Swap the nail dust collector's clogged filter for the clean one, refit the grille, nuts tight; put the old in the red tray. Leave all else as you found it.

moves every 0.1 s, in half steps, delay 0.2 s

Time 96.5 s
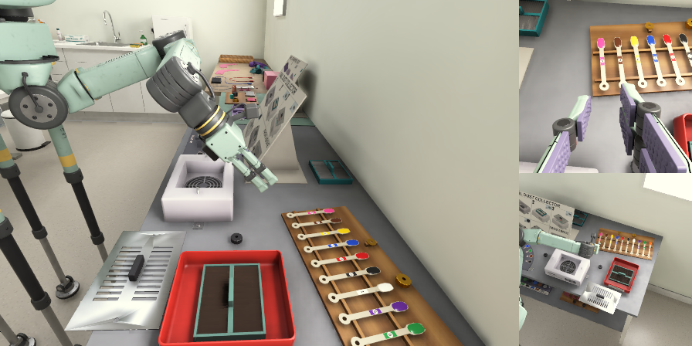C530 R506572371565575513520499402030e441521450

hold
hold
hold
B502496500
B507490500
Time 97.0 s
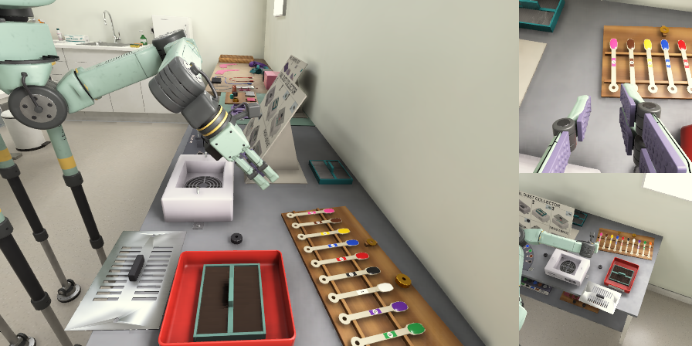C530 R506572373563576517526500403030e441521449

B512483500
B516477500
B519472500
R500500500 B523467500
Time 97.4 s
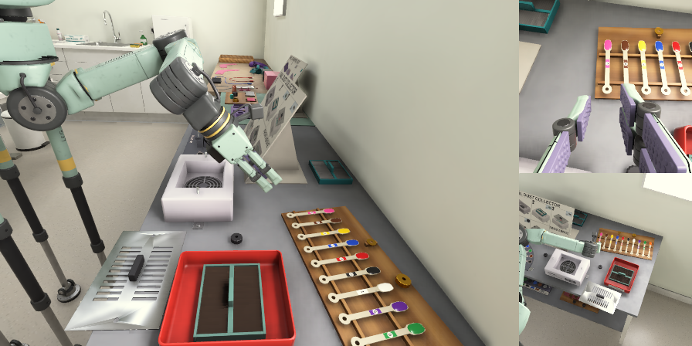C530 R507571370563576517526500403030e443521445

B525464500
B527461500
B527460500
B527461500
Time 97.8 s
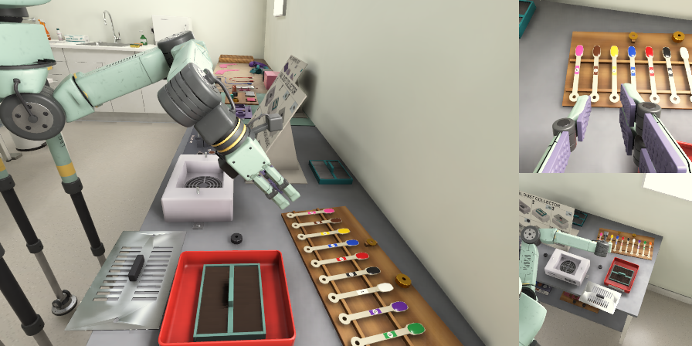C530 R516572354563576517526500403030e452521430

B527461500
B525464500
B521468500
B518472500
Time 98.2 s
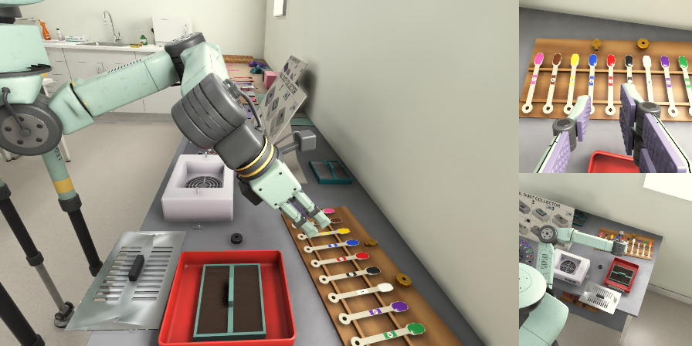C530 R525572338563576517526500403030e462521412

B515478500
B511484500
B506491500
hold
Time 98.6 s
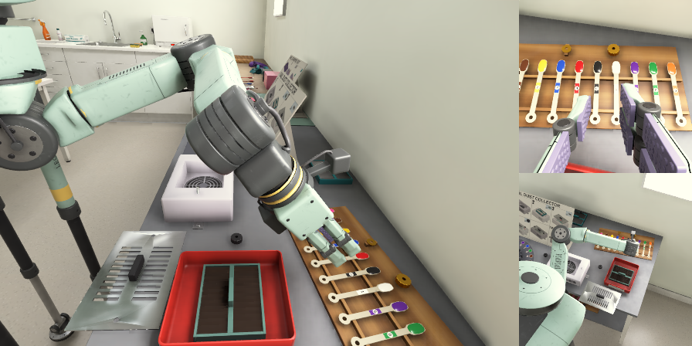C530 R534572322563576517526500403030e469521399

hold
hold
hold
hold
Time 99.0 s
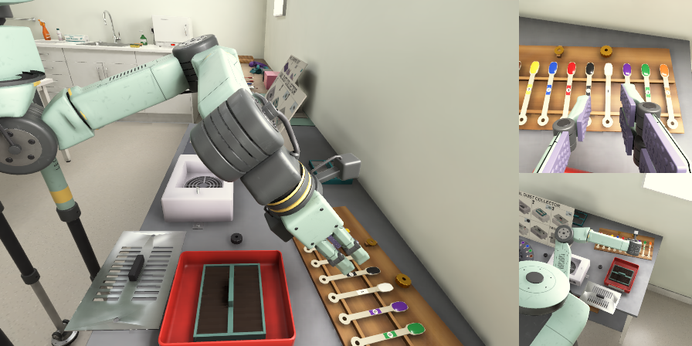C530 R535572320563576517526500403030e470521396

R510500524500490500500
R523502552500478500500
R535504576502466498500
R541504591502458498500
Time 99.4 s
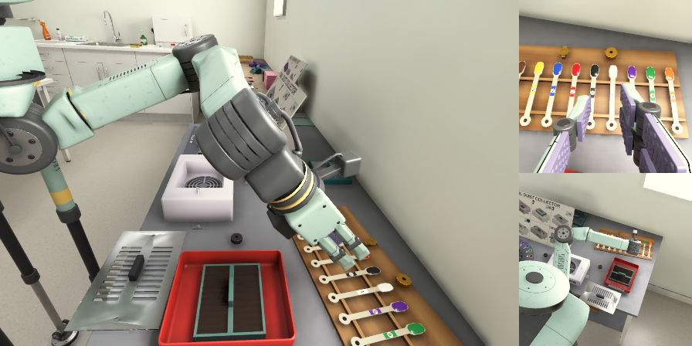C530 R537572324562576520531500405030e470521397

R545502599500454498500
R543504603500452498500
R541506599502454498500
R541506601504454498500
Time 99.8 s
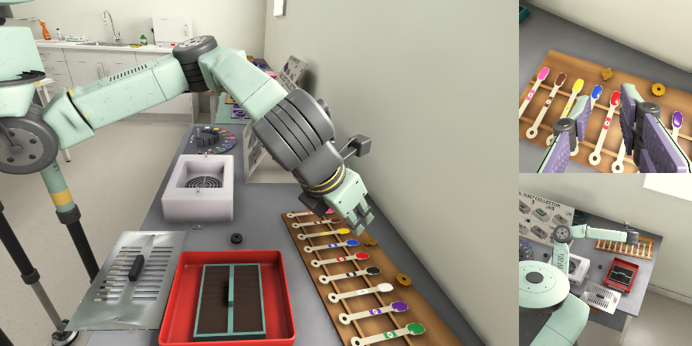C530 R546573343554575538559500419030e470521399

R539506603502454498500
R535506603502454498500
R531508602502454500500
R529510604504454500500
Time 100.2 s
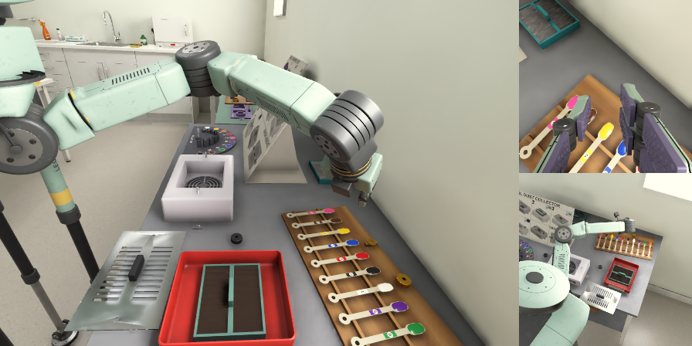C530 R555574366538574555583500444030e471524399

R526512606504454498500
R519512604502454498500
R514514606502454498500
R510516606504456498500
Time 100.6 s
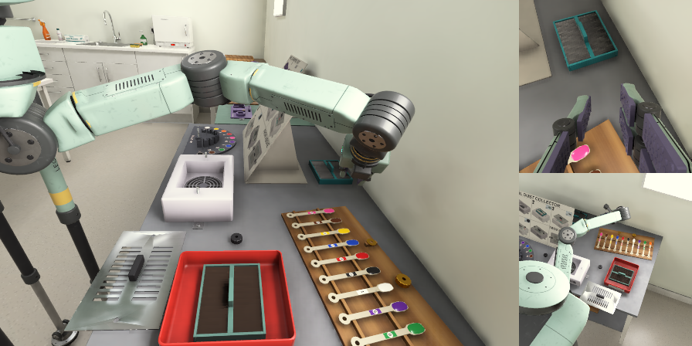C530 R561576389516573566597500476030e473528396

R504516608504464500500
R502516608502476500500
R497516602502488498500
R495514600
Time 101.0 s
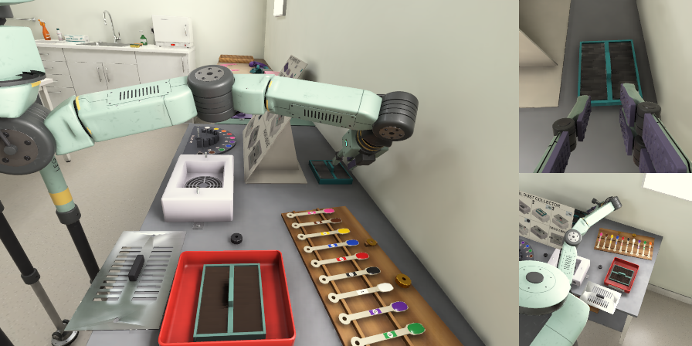C530 R562580412495572569600501506030e477535391

R497512580
R497508554500502500500
R498504526
R500500508
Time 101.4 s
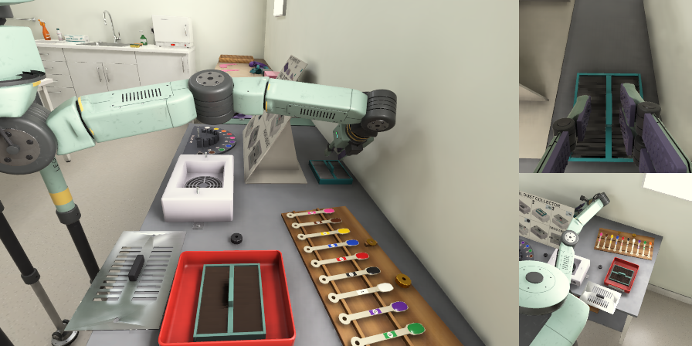C530 R561583431493572569600500510030e476538395

hold
hold
R504516500
R506530504
R506536502
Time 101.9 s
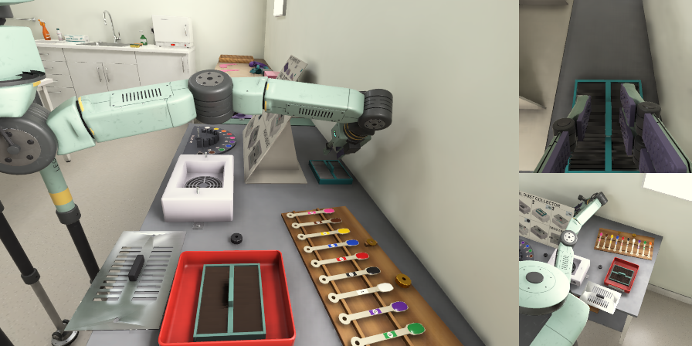C530 R561583433493572569600500509030e475538397

R504532502
R502528500
R502524500
R500514500
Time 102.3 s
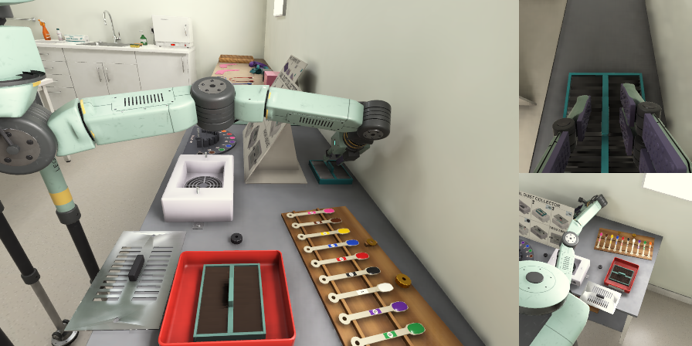C530 R562590434493572569600500509030e476542395

hold
hold
hold
R500500500500500500470
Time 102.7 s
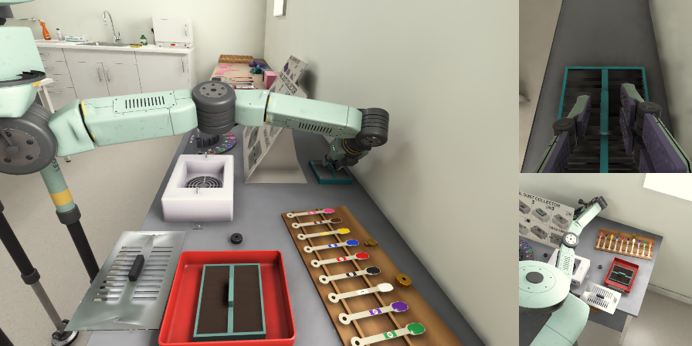C530 R563593434493572569600500509030e476543395

hold
hold
hold
hold
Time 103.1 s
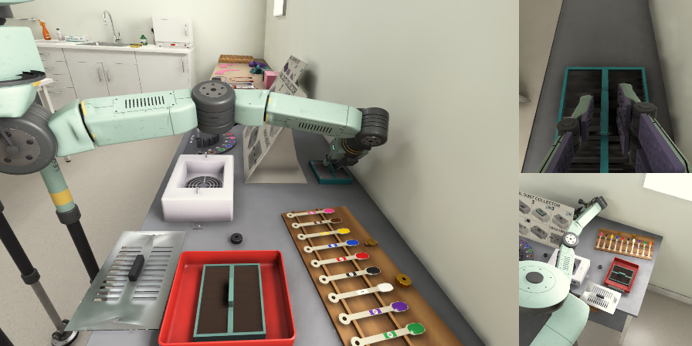C530 R563593434494572569600500509021e476543396

hold
hold
hold
hold
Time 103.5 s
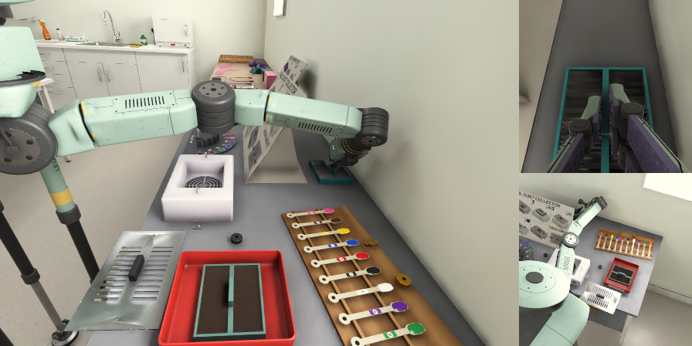C530 R563593434494572569600500509008e476543396

hold
R500478496
R500456490
R500438466
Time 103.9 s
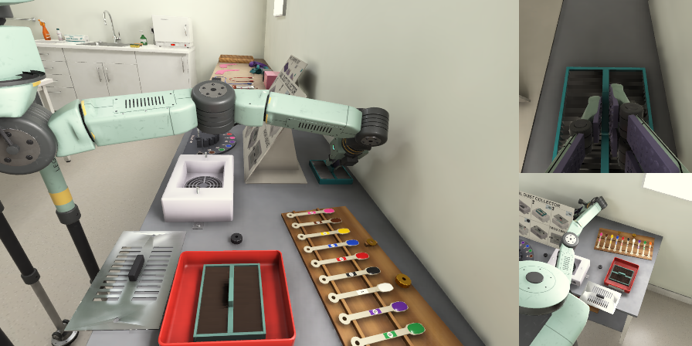C530 R562592434493572569600500509007e476543396

R499436440
R499450416
R499468400
R498480394
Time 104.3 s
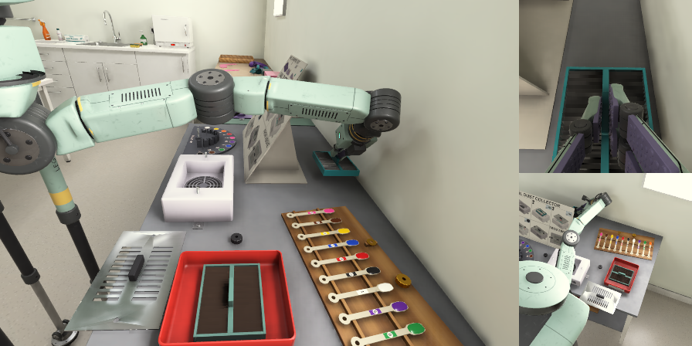C530 R562581427494572569600500509007e476537394

R494484392
R488484390
R485484398500504500500
R483484408500522500500e490466506
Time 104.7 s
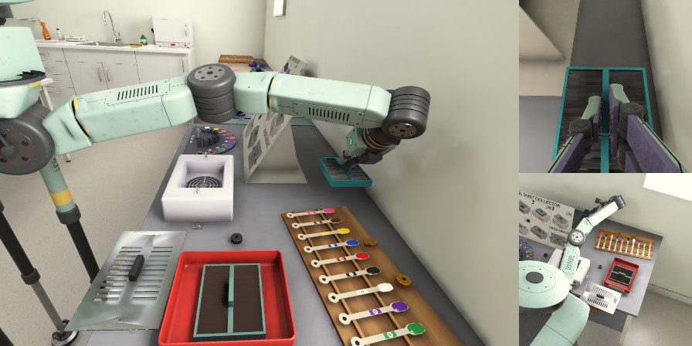C530 R561575401494572569600500509007e478533386

R479486420498542500500e477450538
R473488432498552502500
R467488434498556502500
R465488436498556502500
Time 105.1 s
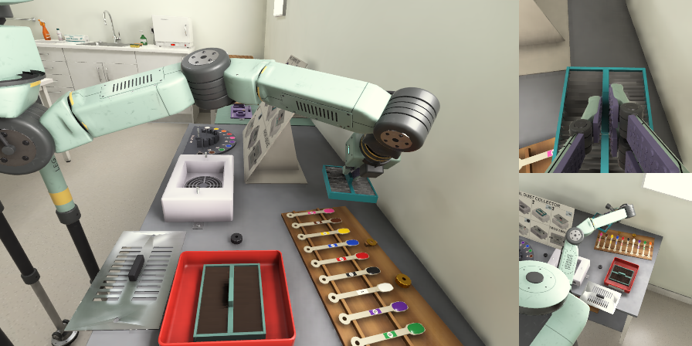C530 R557572381510571569599499487007e476526387

R461488437498560502500e465478557
R459488439498558502500e465484555
R457490441500558500500e463482551
R453490441500558500500e465494553
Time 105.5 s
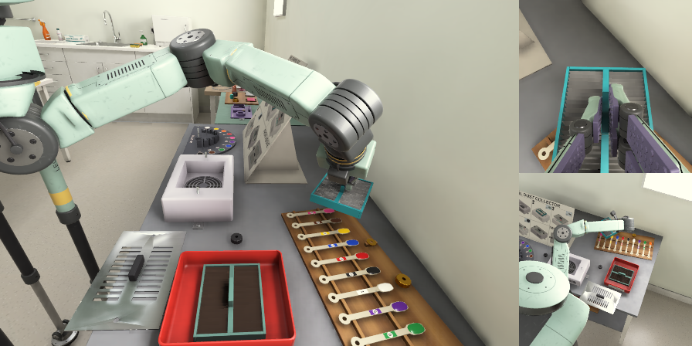C530 R549569367538572559584500446007e469519399

R451488441500560502500e467508554
R451490443498560502500e473532556
R451490443500560502500e473534554
R451490445500558500500
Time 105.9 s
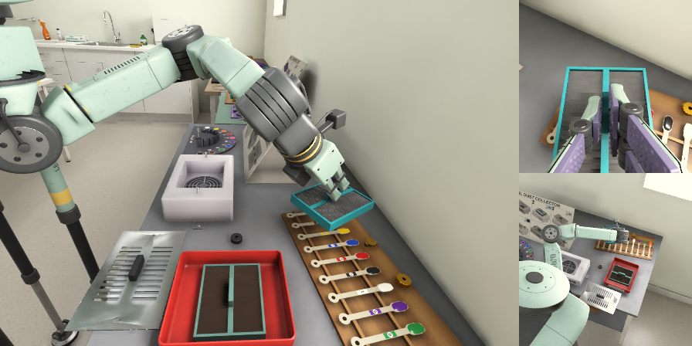C530 R538566354559572538553500415007e461517410

R449490445500558500500
R447490447498558500500
R451490449498554502500
R459492459500544502500
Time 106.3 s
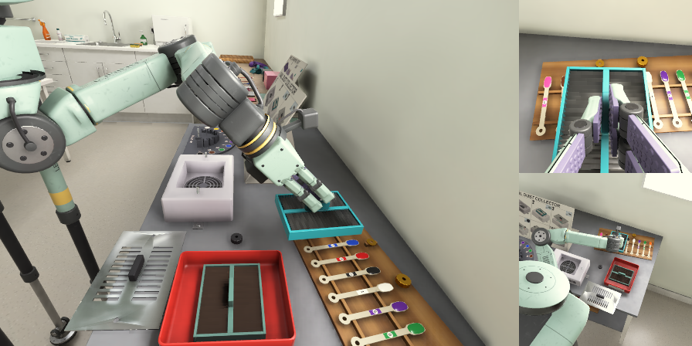C530 R527564342569572509513501401007e455522420

R472494470500532500500
R486498486498518500500
hold
hold
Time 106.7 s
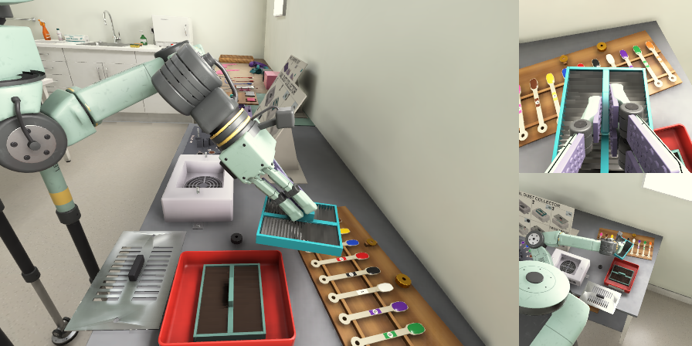C530 R519563334569572489484500401007e450526426

hold
B499502500
B495507500
B491513500
B486520500
